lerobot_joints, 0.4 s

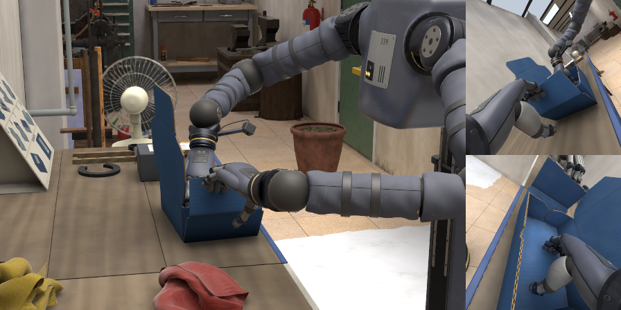R joints 59 38 -81 100 72 -47 -12, 491 -50 836, 1 0 -100, 35 94 0, 78, tips 15 2 124, 21 94 125, 4 96 125, -12 95 121, -27 94 107. L joints 16 51 -25 98 126 -51 -83, 490 177 922, 25 -61 -76, -18 74 -65, 65, tips 15 -7 124, 21 -86 126, 4 -87 125, -12 -88 122, -28 -90 109. Torso joints 709. Base. Camera 818 1547 1372, -23 -94 -24, -97 24 0
{"right_j1.pos": 59.0, "right_j2.pos": 38.3, "right_j3.pos": -80.9, "right_j4.pos": 99.6, "right_j5.pos": 71.7, "right_j6.pos": -47.0, "right_j7.pos": -12.3, "right_grip.pos": 82, "right_thumb_x.pos": 15.0, "right_thumb_y.pos": 1.6, "right_thumb_z.pos": 124.1, "right_index_x.pos": 21.1, "right_index_y.pos": 94.1, "right_index_z.pos": 125.2, "right_middle_x.pos": 4.0, "right_middle_y.pos": 95.5, "right_middle_z.pos": 124.5, "right_ring_x.pos": -12.3, "right_ring_y.pos": 94.7, "right_ring_z.pos": 121.5, "right_little_x.pos": -27.3, "right_little_y.pos": 94.3, "right_little_z.pos": 107.3, "left_j1.pos": 15.9, "left_j2.pos": 51.4, "left_j3.pos": -25.4, "left_j4.pos": 98.3, "left_j5.pos": 126.2, "left_j6.pos": -50.5, "left_j7.pos": -82.8, "left_grip.pos": 68, "left_thumb_x.pos": 15.1, "left_thumb_y.pos": -6.9, "left_thumb_z.pos": 124.4, "left_index_x.pos": 21.1, "left_index_y.pos": -86.5, "left_index_z.pos": 125.5, "left_middle_x.pos": 4.1, "left_middle_y.pos": -87.4, "left_middle_z.pos": 125.3, "left_ring_x.pos": -12.4, "left_ring_y.pos": -87.7, "left_ring_z.pos": 121.8, "left_little_x.pos": -27.5, "left_little_y.pos": -89.9, "left_little_z.pos": 108.7, "t1.pos": 709.2, "forward.pos": 0.0, "left.pos": 0.0, "turn_left.pos": 0.0}

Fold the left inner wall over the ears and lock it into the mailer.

{"right_j1.pos": 57.7, "right_j2.pos": 38.3, "right_j3.pos": -81.5, "right_j4.pos": 98.0, "right_j5.pos": 72.3, "right_j6.pos": -45.8, "right_j7.pos": -14.2, "right_grip.pos": 96, "right_thumb_x.pos": 15.0, "right_thumb_y.pos": -8.9, "right_thumb_z.pos": 123.0, "right_index_x.pos": 20.9, "right_index_y.pos": 93.3, "right_index_z.pos": 125.2, "right_middle_x.pos": 4.2, "right_middle_y.pos": 101.8, "right_middle_z.pos": 126.4, "right_ring_x.pos": -12.3, "right_ring_y.pos": 94.4, "right_ring_z.pos": 121.3, "right_little_x.pos": -27.6, "right_little_y.pos": 95.8, "right_little_z.pos": 107.1, "left_j1.pos": 24.1, "left_j2.pos": 40.2, "left_j3.pos": -29.8, "left_j4.pos": 88.5, "left_j5.pos": 125.4, "left_j6.pos": -61.3, "left_j7.pos": -89.4, "left_grip.pos": 68, "left_thumb_x.pos": 15.3, "left_thumb_y.pos": -6.6, "left_thumb_z.pos": 124.4, "left_index_x.pos": 21.2, "left_index_y.pos": -87.0, "left_index_z.pos": 125.5, "left_middle_x.pos": 4.0, "left_middle_y.pos": -86.8, "left_middle_z.pos": 125.3, "left_ring_x.pos": -12.5, "left_ring_y.pos": -87.7, "left_ring_z.pos": 121.7, "left_little_x.pos": -27.3, "left_little_y.pos": -89.9, "left_little_z.pos": 108.7, "t1.pos": 708.2, "forward.pos": 0.0, "left.pos": 0.0, "turn_left.pos": 0.0}
